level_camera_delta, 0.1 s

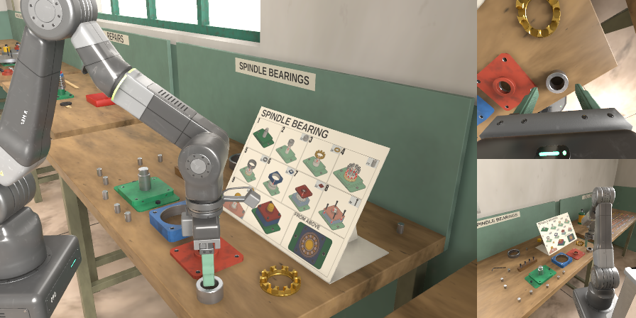R -67 506 723, 0 100 0, 9 0 -100, 74. Base. Camera 576, -1 37 93, 100 2 0

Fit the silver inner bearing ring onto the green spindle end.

R501521499500500499500
